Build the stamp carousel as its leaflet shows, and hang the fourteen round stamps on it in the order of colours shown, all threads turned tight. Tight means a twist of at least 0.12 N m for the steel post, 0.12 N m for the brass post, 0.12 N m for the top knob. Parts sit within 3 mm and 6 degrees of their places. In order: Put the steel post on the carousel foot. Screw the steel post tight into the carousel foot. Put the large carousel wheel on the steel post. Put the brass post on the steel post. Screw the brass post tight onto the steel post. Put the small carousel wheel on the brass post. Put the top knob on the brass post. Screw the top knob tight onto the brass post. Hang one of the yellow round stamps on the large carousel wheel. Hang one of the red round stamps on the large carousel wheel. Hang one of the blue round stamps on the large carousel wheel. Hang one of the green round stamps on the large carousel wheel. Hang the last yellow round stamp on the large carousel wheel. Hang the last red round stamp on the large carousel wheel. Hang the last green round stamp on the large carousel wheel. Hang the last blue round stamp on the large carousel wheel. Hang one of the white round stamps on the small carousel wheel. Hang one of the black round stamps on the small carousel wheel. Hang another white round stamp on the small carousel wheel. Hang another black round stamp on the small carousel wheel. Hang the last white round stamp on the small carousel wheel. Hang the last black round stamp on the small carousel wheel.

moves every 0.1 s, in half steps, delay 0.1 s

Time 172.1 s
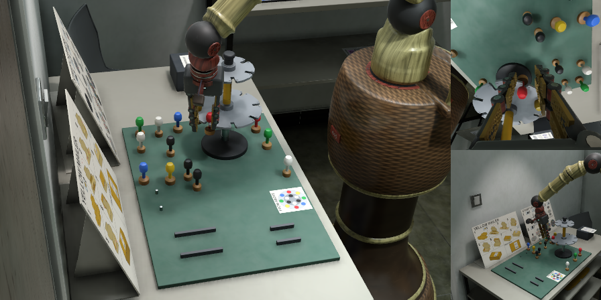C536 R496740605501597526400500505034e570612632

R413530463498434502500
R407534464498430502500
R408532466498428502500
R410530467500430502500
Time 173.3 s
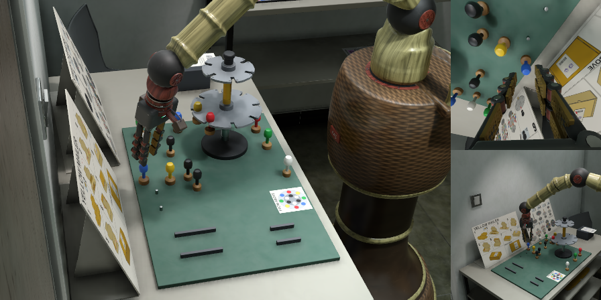C536 R462753590480597517433499426034e554632624

R500498502
hold
R500496502
hold
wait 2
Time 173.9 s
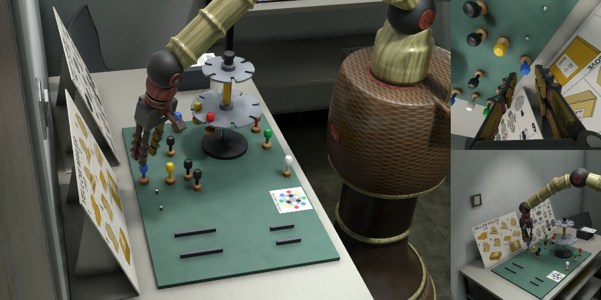C536 R461753590480597517433499426034e554632624

R499508504
R497518508500500498500
R496534510
R494538511
R496538510
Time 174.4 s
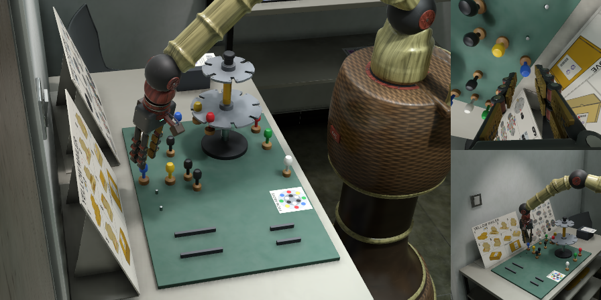C536 R460757591481597517433500426034e552635623

R497524508500500502484
R499512506
R501502504
hold
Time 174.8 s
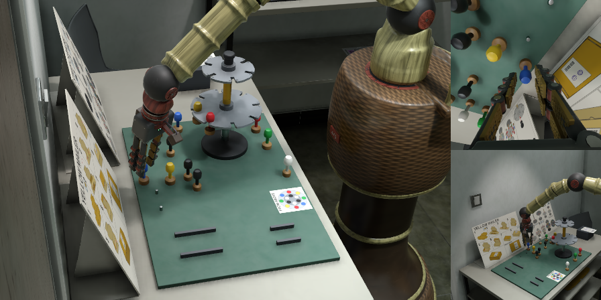C536 R459763592481597517433500426034e550639623

R502498502
hold
hold
hold
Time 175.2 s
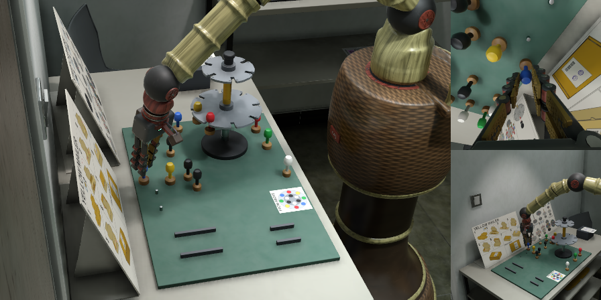C536 R459763592481597517433500426022e550639623

hold
R504482501
R509462497
R516430491
R528408489
R547406496
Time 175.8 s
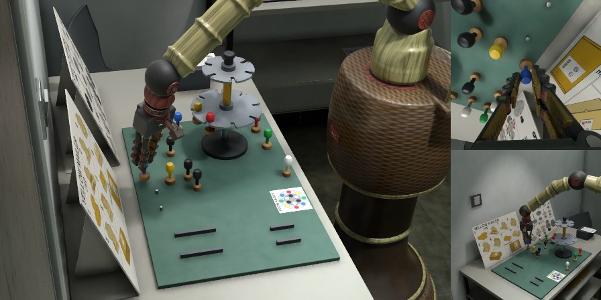C536 R461758591480597517433500426022e553634624

R569422510500502498500
R593454526
R604474534
R611488539
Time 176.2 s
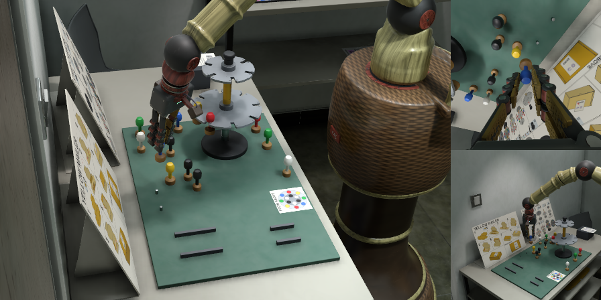C536 R473742592480597517433499426022e563620627

R611490539
R613492541
R611490541500502498500
R609490539
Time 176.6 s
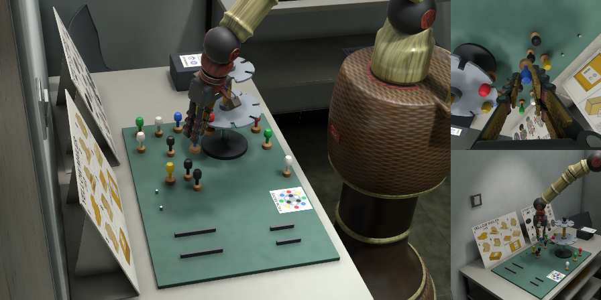C536 R495741599480597517433499426022e577608632

R602490535
R580492530
R553494521
R525496510
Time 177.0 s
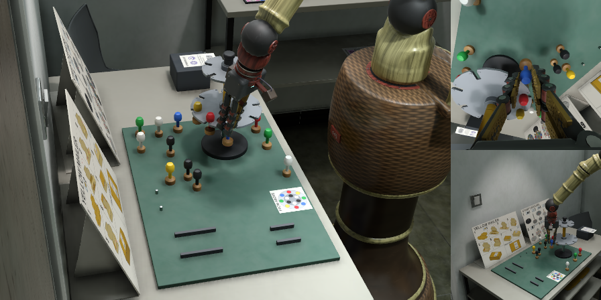C536 R515740606480597517432499427022e590600638

hold
hold
hold
hold
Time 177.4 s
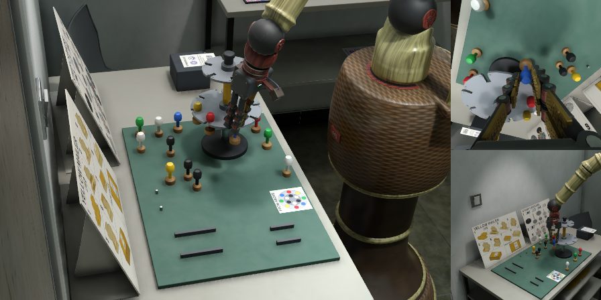C536 R518740607481597517432500427022e591599639

hold
hold
R504496503
hold
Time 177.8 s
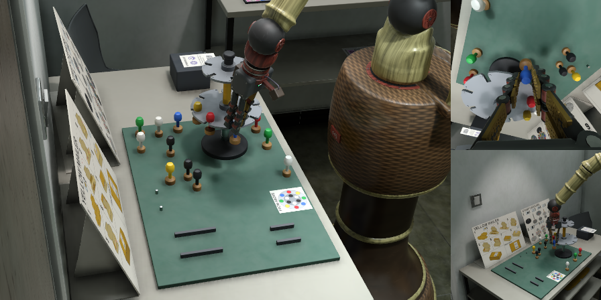C536 R518739607481597517432500427022e591599639

hold
hold
R498498514
R496498526
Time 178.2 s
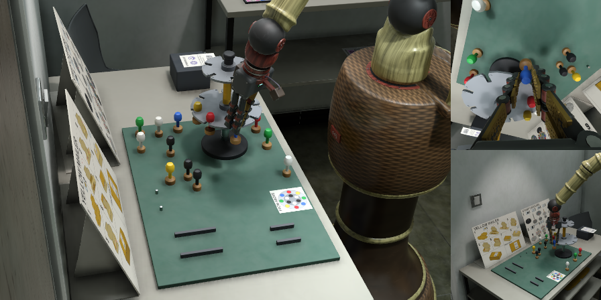C536 R518739607481597517432500427022e592599639

R494498535
R494498537
R496502536
R497504530502500500512
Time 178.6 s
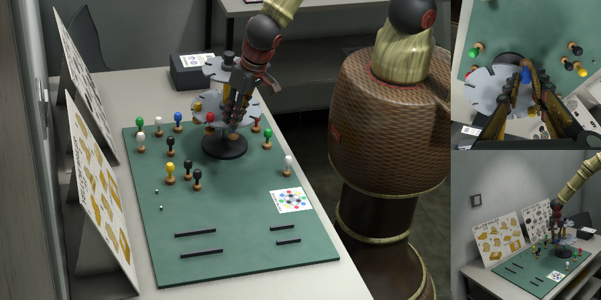C536 R517740613481597517432500427022e591598641

R497504518
R499500508
hold
R502496502
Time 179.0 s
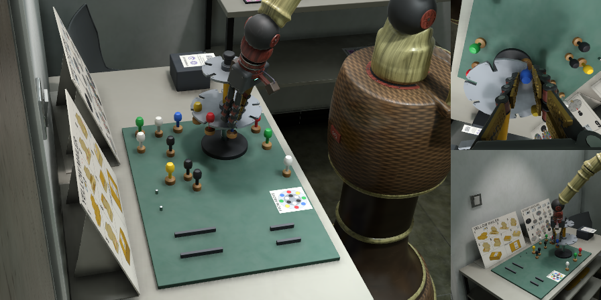C536 R516741616481597518432500427027e590599642

hold
hold
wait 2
R514494492
R526492480
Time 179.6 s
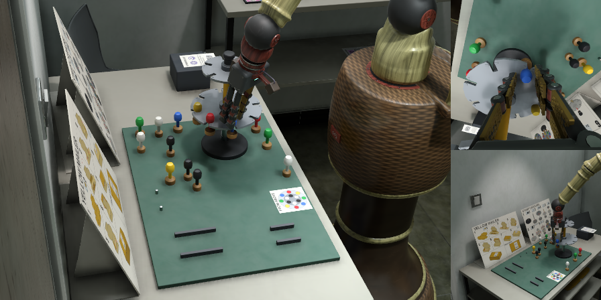C536 R516741616481597518432500427034e591599642

R544490465
R560492459
R577500462500494500500
R587512476498488500500
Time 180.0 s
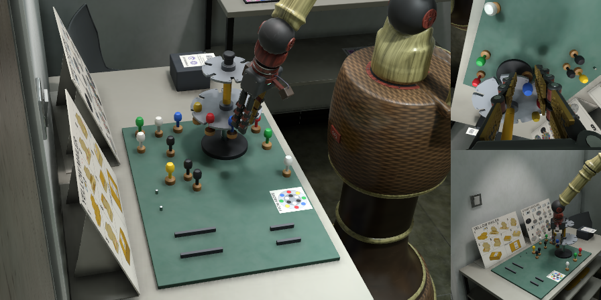C536 R525740608481596518432500427034e595597641

R592524509498484500500
R588530541498482500500
R574532575500482498500
R553532594500480498500
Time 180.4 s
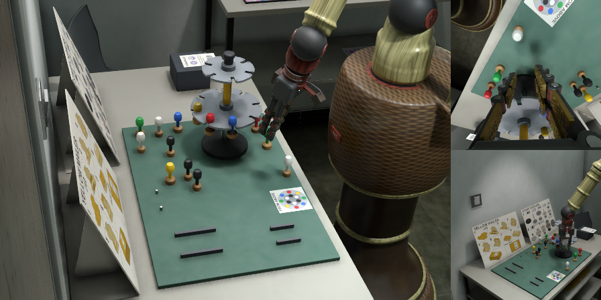C536 R543745611478596515441499419034e604595642

R521530601498480498500
R498530597498482498500
R483522576500488500500
R481514550502492500500
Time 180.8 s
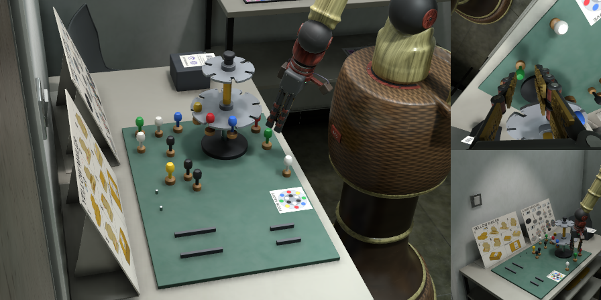C536 R546752630478597512452499412034e606595651

R490504523
R496498510502498500500
hold
hold
